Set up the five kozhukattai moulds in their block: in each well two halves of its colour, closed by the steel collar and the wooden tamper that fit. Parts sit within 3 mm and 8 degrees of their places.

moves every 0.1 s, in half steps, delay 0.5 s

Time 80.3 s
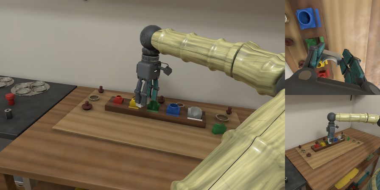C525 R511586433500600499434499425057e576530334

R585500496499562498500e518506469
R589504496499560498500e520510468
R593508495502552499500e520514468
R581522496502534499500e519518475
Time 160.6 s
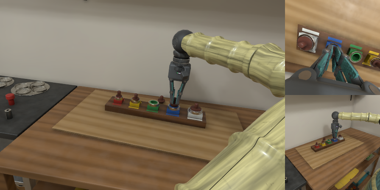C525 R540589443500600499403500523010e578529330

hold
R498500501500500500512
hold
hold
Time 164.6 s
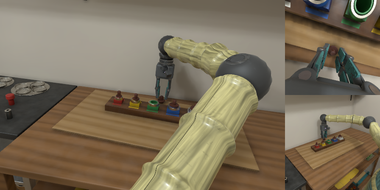C525 R531600476501600499403501523030e557535360

hold
R497498499
R497496499
R499482498500500500497
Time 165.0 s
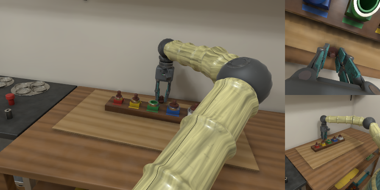C525 R530603476501600499403501523030e557537360

R498462496
R494436487
R488422475e503466479
R478428451e517464463
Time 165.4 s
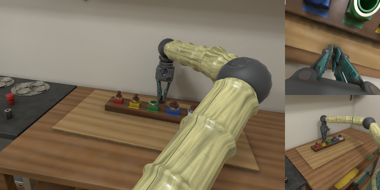C525 R531603476501600499403501523010e557537360

R470446430e530464448
R466470416e537470440
R462488412e540480440
R466502421e535490449
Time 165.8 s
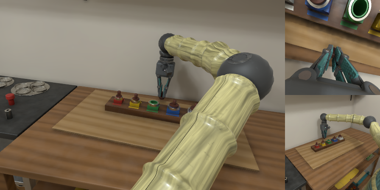C525 R530595475500600499403501523010e557533359

R474508437e528494462
R484518463
R494522487
R499518498
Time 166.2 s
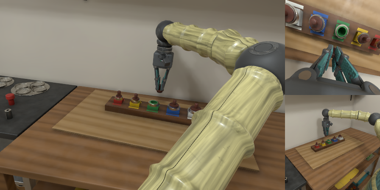C525 R524583462501600500403501523010e562526348

hold
hold
hold
R498500501
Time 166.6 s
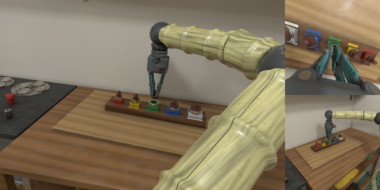C525 R518585448501600500403501523010e568524340

hold
hold
R498500501
hold
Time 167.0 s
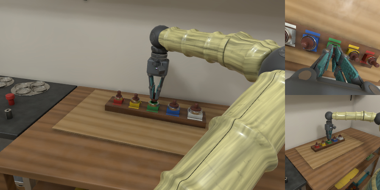C525 R519587448500600499403501523010e569525340

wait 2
R497500499
R498506501
R498510501
R500510500
R499510498
R499510498
R498510501
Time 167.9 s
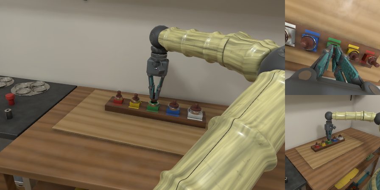C525 R518587448500600499403501523010e569525340

R498508501
R500506500
hold
hold
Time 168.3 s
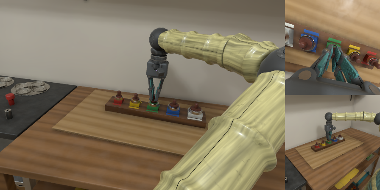C525 R518589448500600499403501523010e569525340

hold
R498500501500500500512
hold
hold
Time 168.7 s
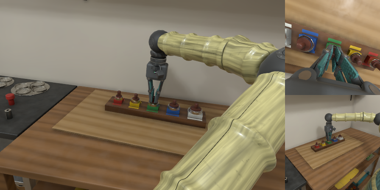C525 R518591448500600499403501523010e569526340

R499500498
R499492498
R499474498e499496498
R497454488500500500540e501488488
R493438463500500500540e507478470
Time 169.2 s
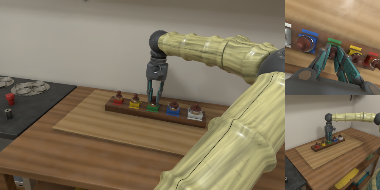C525 R518591448500600499403501523022e569526340

R490432438500500500540e517474452
R486444416499500498540e527478440
R482464404499500498540e533486435
R483480397500500500534e537494431
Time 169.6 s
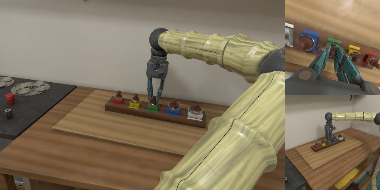C525 R518588448500600499403500523023e569525340

R484490394498500501500e537500431
R483496392e536504431
R481500393e535510434
R481500393e533512435
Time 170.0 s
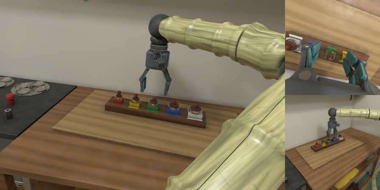C525 R516576433501600500403501523090e572520331

R482502400e529514441
R483508410e526516449
R488514430
R492518457
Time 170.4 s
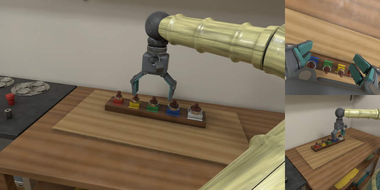C525 R512574411501600500403501523112e581520315

R494518478
R496510493
R499502498
hold
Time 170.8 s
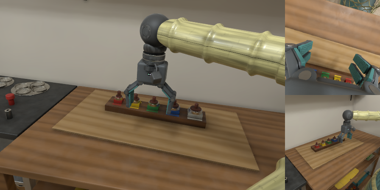C525 R509575391501600500403501523112e587523302

hold
hold
hold
hold
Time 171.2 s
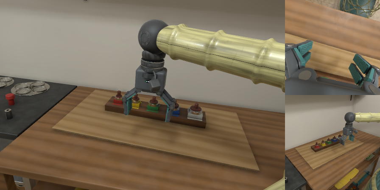C525 R508578386501600499403501523112e589525299

hold
hold
hold
hold
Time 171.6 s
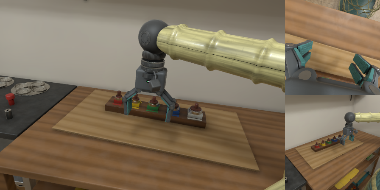C525 R508578386501600499403501523112e589525299

hold
hold
hold
hold
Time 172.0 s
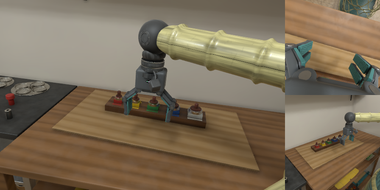C525 R508578386501600499403501523112e589525299

done
